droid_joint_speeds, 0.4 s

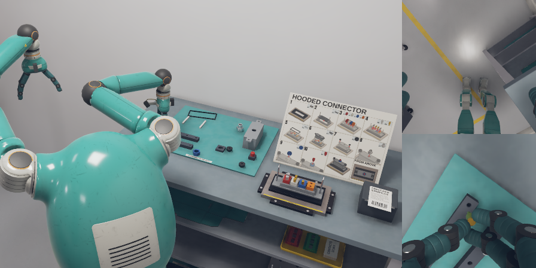R joints 130 -8 111 121 80 86 108, 396 -365 83, 0 0 -100, 97 -23 0, 0, tips 0 -7 144, 12 11 147, -12 1 144. L joints 128 45 -73 64 -73 109 -39, 552 98 273, 0 0 -100, 0 -100 0, 126, tips 0 75 145, 12 -74 147, -12 -74 147. Torso joints 435. Base. Camera -999 208 1031, 73 -40 -55, -46 -89 4

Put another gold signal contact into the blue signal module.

[0.18, 0.32, -0.23, 0.08, -0.34, 0.05, -0.37, 1.00, 0.000, 0.000, 0.000, 0.000, -0.002, -0.002, 0.000, 0.000, 0.000, -0.01, -0.01, 0.00, -0.01, 0.00, 0.00, 0.00, 0.00, 0.000, 0.000, 0.000, 0.000, 0.000, 0.000, 0.000, 0.000, 0.000, 0.001, 0.000, 0.000, 0.000]
